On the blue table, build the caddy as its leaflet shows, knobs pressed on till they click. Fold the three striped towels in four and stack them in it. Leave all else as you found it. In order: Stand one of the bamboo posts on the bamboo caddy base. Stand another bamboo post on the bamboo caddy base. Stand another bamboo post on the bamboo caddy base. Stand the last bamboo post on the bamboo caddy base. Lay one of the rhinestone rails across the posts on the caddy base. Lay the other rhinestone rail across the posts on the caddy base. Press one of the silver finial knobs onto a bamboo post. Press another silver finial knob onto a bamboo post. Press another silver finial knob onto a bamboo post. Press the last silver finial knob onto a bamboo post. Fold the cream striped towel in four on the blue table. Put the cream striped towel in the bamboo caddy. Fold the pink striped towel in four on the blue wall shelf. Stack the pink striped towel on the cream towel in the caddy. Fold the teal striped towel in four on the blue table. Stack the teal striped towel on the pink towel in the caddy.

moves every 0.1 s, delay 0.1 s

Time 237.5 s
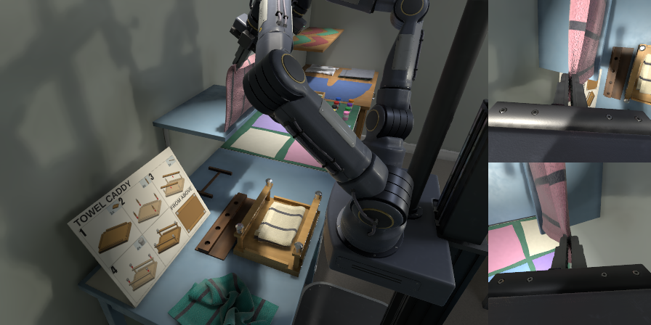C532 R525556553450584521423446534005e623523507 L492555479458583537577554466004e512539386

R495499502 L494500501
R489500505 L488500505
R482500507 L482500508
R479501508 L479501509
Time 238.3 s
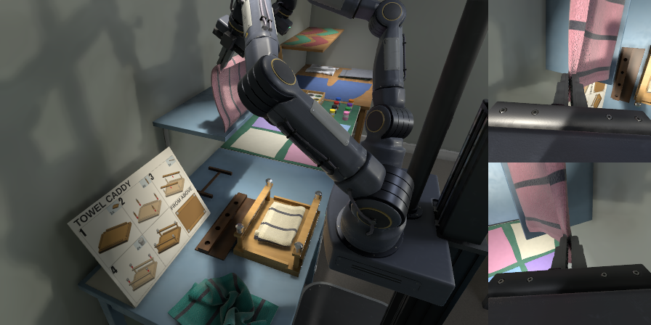C532 R512558559450584522423445534005e613530520 L479557485458583537577554466004e510543393

R482516507 L483516507500500500500
R483516506500500499500 L483517506500500499500
R484516505 L484516505500500499500
R485516505500500499500 L485517505
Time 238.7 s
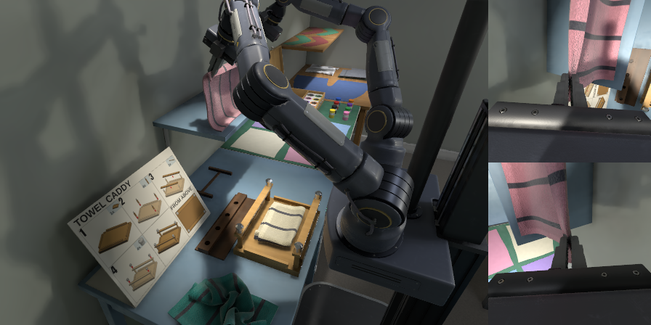C532 R504565563452585521422447534005e606535527 L471564488459584537578553466004e507547396

R485518506 L485518506500500500500
R486518506500500499500 L486518505499500499500
R487518505499500499500 L486517505
R487517504499500499500 L487517505500500499500e493514510
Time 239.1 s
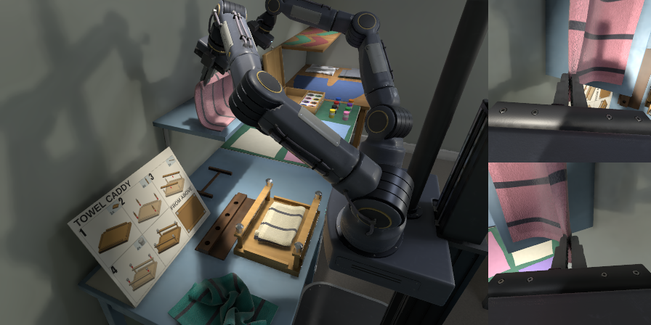C532 R497573566453586521421449534005e599540530 L465572491461585536578551465004e505551399

R487516504500500499500 L487517505500500499500
R487516505500500499500 L487517504500500499500
R487517505500500499500 L487518504500500499500
R487517504500500499500 L487517504499500499500
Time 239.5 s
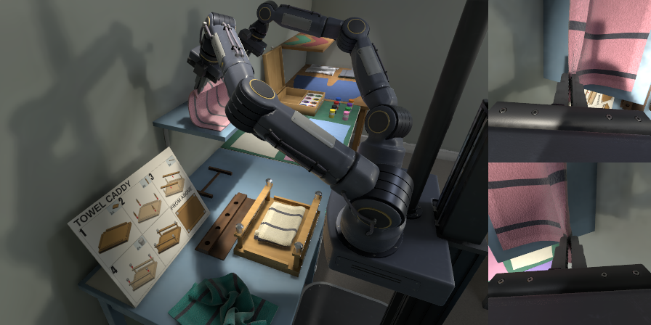C532 R491580568455587520420451535005e592544533 L459580494462586536579550465004e503556402

R488516504500500498500 L488517504499500499500
R491514504 L491513504500500499500
R493510502499500499500 L493510502
R497505500 L497505500
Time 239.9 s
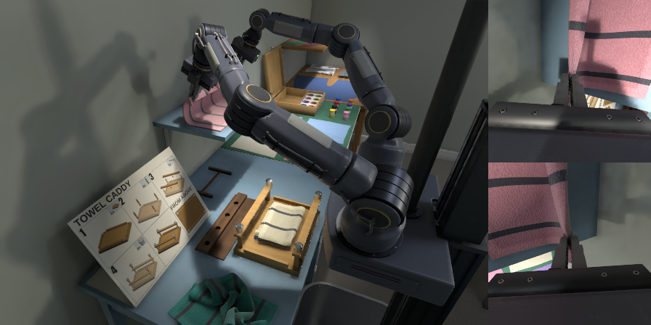C532 R486587570457588519419453535005e586549534 L453587496464587535580548464004e502560406

L499501499500499500500
hold
R501498499 L501499498500500500500
hold
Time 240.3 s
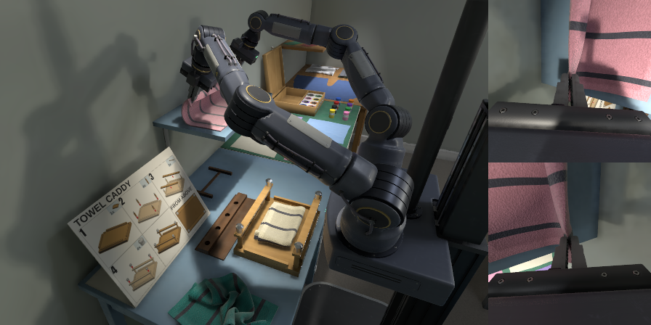C532 R486588571457588519419453536005e584550534 L453588497464587534581547465004e502561407

hold
hold
R505499496499500498500 L504499497499500498500
R510500494498500496500 L508500495498500496500
R516500491497500493500 L513500494497500493500
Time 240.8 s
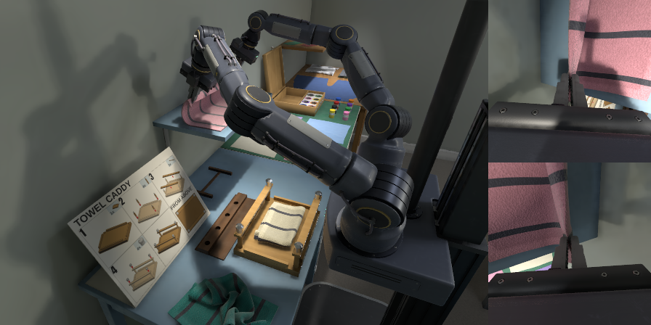C532 R486588570458589518419454536005e584550534 L453588496465587534581546464004e502561407

R521501489497500491500 L516501491496500491500
R522502488496500490500 L519502490495500490500
R522504488495500489500 L520504490495500489500
R522506488495500489500e497504502 L521507490495500488500e499507505
